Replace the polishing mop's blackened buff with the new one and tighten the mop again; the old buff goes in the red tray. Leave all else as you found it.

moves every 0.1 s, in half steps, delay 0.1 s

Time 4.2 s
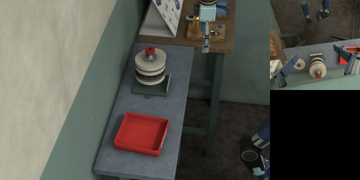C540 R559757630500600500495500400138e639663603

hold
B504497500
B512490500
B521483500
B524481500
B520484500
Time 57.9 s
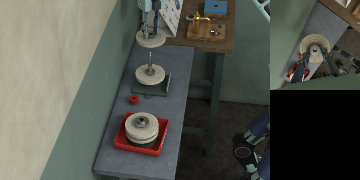C540 R505764658500600500582500558042e592690645

R493498418500502500500
R495498441
R498500470
R498500490
hold
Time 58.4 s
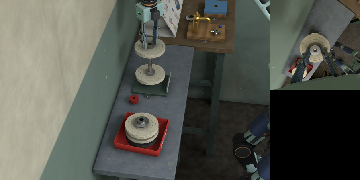C540 R504764642500600501582500557042e592686637

hold
R500514500
R503528499
R503534499e498506512
R500532500
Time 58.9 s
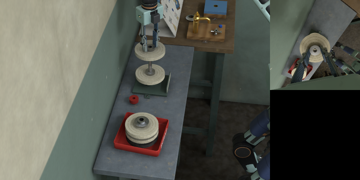C540 R504769642500600501582500557042e591687639

R500538500
R500542500
R502554501
R500562500
R500562500
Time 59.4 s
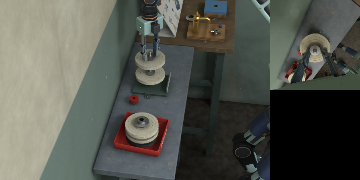C540 R504783642500600500582500557042e589690641

R501558498
R501542498
R500526500500500500521
R500512500
hold
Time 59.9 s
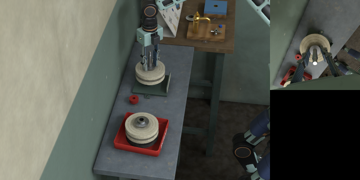C540 R504793642500600500582500557052e587693642

hold
hold
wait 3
R500474500
R500444500500500500540
R500418500500498500540
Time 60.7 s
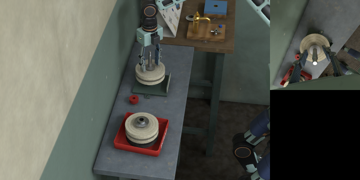C540 R504791642500600500582500557064e587692642

R500410500500500500540
R499420497500500500540
R499440488500500500540
R494460463498500499538
R491470435
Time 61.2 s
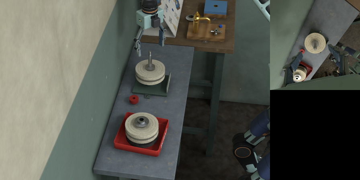C540 R504769640500600500582500557121e591687637

R489482413
R486490402
R486496398
R487500396
R487502399
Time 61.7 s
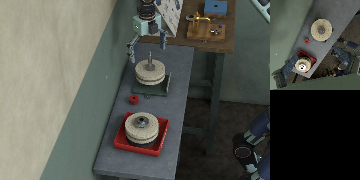C540 R501765617500600500582500557138e588686629

R487506396
R485512395
R486518398
R487528400
R488538406
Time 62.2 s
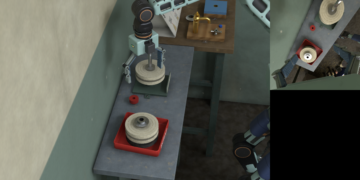C540 R498768589501600500582500557138e581690617

R487552412
R489566422
R493580440
R495588457e473536486
R497578476e478532495
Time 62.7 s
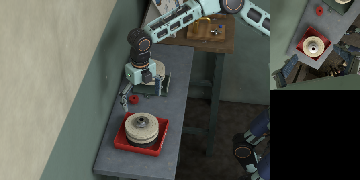C540 R495784566501600500582500557138e572699605

R498562490e485522499
R499532497
R500510500
hold
hold
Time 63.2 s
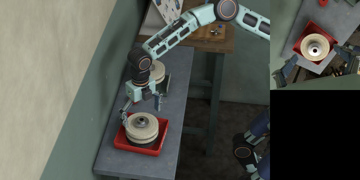C540 R495797563500600500582500557138e568704605

hold
hold
R500526500
R500554500
R500566500
R501562498
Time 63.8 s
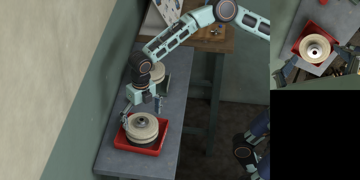C540 R495805563500600500582500557138e566708605

R501546498
R500530500
R500514500
hold
R500500500
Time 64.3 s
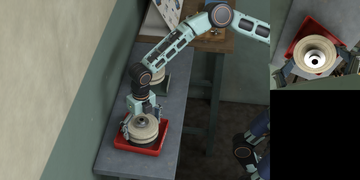C540 R495814563500600500582500557138e565711604

R500500500500500500477
hold
hold
hold
hold
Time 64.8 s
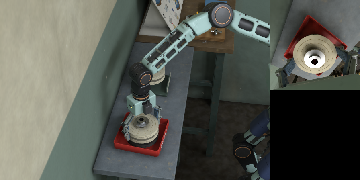C540 R495814563500600499582500557130e565711604

hold
hold
hold
R500480500
R499456502
R499422506
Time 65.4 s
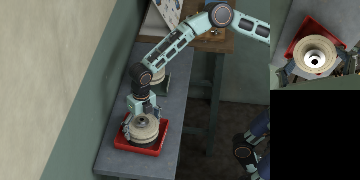C540 R495813563500600500582500557129e565710604

R502404517
R503396533
R505404547
R509420561
R509430577
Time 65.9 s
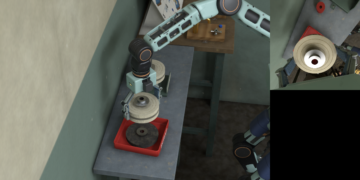C540 R496790569500600499582500557129e572699608

R511440587
R511452591
R512462599
R514472598
R515478600
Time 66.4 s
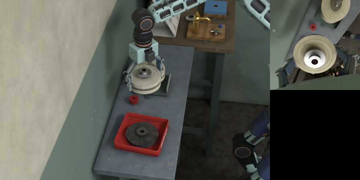C540 R499775596500600499582501557129e583689623

R513482604
R514488607e523494546
R513492604e522498545
R514494602
R513496600502500501500
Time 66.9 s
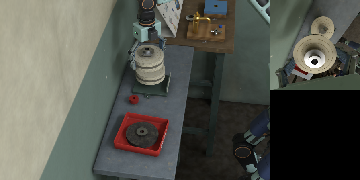C540 R502772622500600499582500557129e588687632

R512498585
R509496565
R505496534
hold
hold
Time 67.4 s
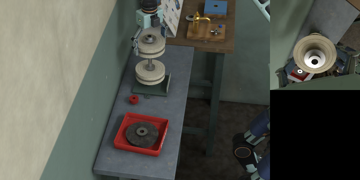C540 R504772642500600499582501557129e591688640

hold
R500512500
R501526498
R501532498
R502532501
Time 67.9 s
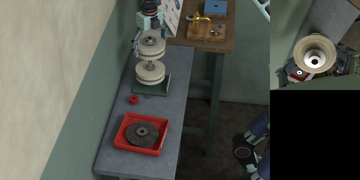C540 R504776642500600500582500557129e590689640

R503538499
R500544500
R500550500
R501554498
R501542498
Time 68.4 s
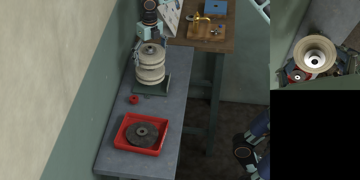C540 R504787642500600500582500557129e588691642

R501526498500500500510
R501512498
hold
hold
hold
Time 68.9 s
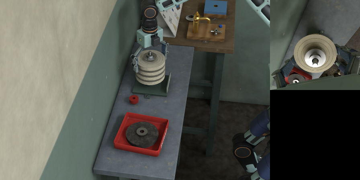C540 R504794642500600500582500557138e587693642

hold
R500476500500508500500
R500446500500516500500
R500420500500518500500
R500408500500518500460
R500418500501518498460
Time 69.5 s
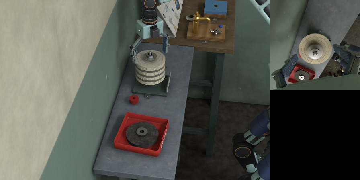C540 R504778642499600500589500546137e590688639

R497434496501518498460
R490460488500518500460
R484484474500518500460
R469496452500520500460
R456500434500518500474
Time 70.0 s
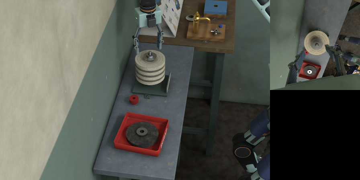C540 R500768636500600500596500529072e588688634

R448500423500518500500
R449502421500518500500
R461506437500518500500
R470512453500518500500
R479534471500518500500
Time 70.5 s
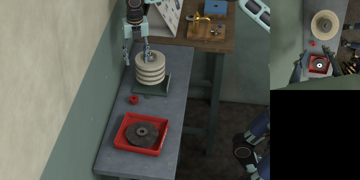C540 R489770617500600500599500512060e576697624

R486562479500518500500
R491584486499518502500
R495594493499518502500
R497600496500518500500e484526510
R497600496500520500500e484530510
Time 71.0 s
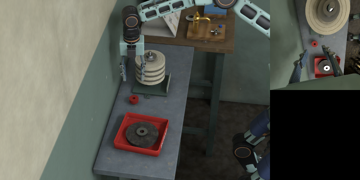C540 R487789614501600500600499497060e572701623

R499584497499518502500
R501562498499516502500
R500530500500510500500
R500510500500504500500
R500500500
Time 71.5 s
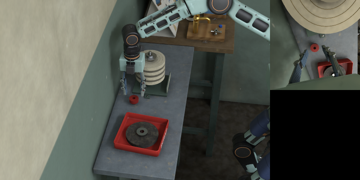C540 R486806613501600500599499483060e568708624

hold
R500502500
R500516500
R500532500
R499538502
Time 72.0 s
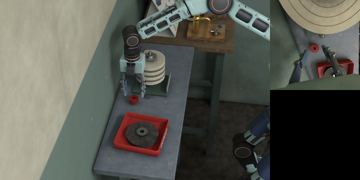C540 R486810613500600500598500483060e568709624

R500532500
R500526500
R500520500
R500512500
hold
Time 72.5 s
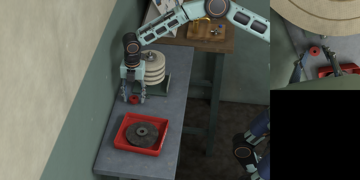C540 R486816613500600500598500483060e566712625

hold
R499500502500500500466
hold
R500500500
hold
hold
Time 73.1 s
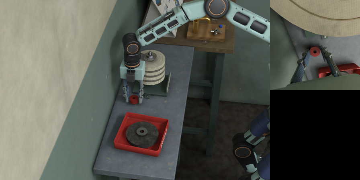C540 R486816613500600500598500483038e566712625

hold
hold
hold
R500478500500488500500
R500454500500478500500
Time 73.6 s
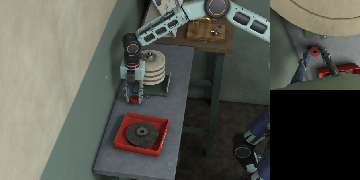C540 R486816613501600500599499484038e566711625

R501426503500476500500
R501406503500474500500
R503394504500474500500
R504394505500476500500
R506394510500476500500
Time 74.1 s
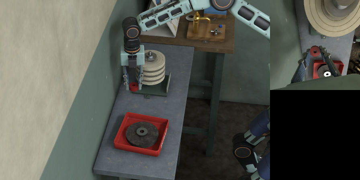C540 R487793614500600500600500508038e572702625

R509396514500474500500
R513408523501474498500
R520422531501474498500
R529452544498474499500
R537480555498476499500
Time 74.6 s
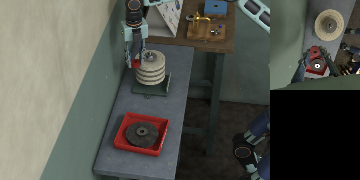C540 R491768620499600500595500533038e580694628

R546496571500476500500
R550498581500474500500
R549498575500474500500
R537500558501478498500
R519500528501486498500
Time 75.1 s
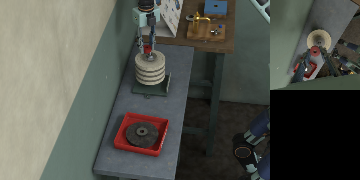C540 R503766640499600500584501554038e591687638

R505500507
hold
hold
R500506500
R499512502
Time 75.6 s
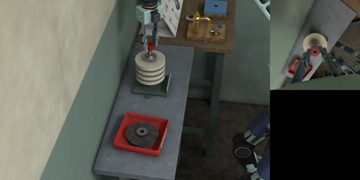C540 R504767642500600500582500557038e592687638

R499516502
R500516500
R501514498
R500512500
R500508500
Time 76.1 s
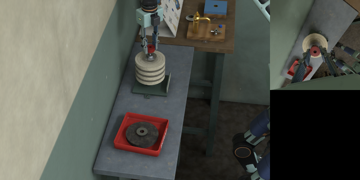C540 R504771642500600501582500557038e591687639

hold
hold
R501504498500544500500e498500499
R501504498500588500500
R501504498500604500500
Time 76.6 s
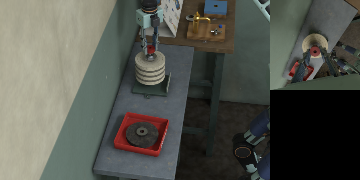C540 R504771642500600501589500546038e591687639

R499504497500606500500
R499504497499606502500
R499504497500606500500
R499504497500604500500
R498504499500606500500
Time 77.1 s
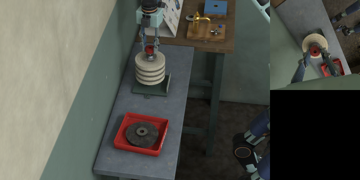C540 R504771642500600500582500442038e590685632

R498504499500606500500
R498504499502608501500
R498504499502606501500
R498504499502606501500
R498504499502606501500
